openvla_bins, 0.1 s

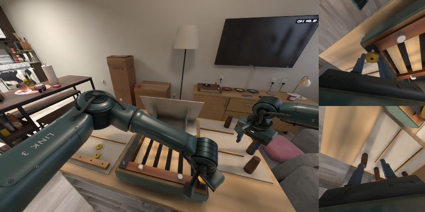R 385 172 472, 14 81 57, -50 -44 74, 50. L 168 274 407, 25 73 63, -52 -45 73, 37. Base. Camera 582, 0 -86 -52

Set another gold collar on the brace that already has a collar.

128 128 128 128 128 128 116 127 130 129 128 128 128 62 128 128 128
